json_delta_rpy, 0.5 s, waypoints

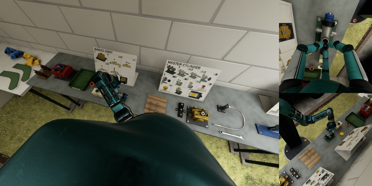R 361 370 146, 0 -1 -100, -99 16 0, 17, tips 0 -17 152, 15 8 152, -15 9 152. Base. Camera 89 29 801, 44 21 -87, 43 -90 0

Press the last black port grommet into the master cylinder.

{"arm": {"position": {"x": 0.2, "y": 0.0, "z": -12.6}, "rotation": {"roll": 0.3, "pitch": -0.1, "yaw": -0.1}, "grip": 0.02, "thumb": {"thumb_x": 0.0, "thumb_y": 4.0, "thumb_z": -1.8}, "index": {"index_x": -4.0, "index_y": -3.0, "index_z": -2.0}, "middle": {"middle_x": 4.0, "middle_y": -4.0, "middle_z": -2.0}}}
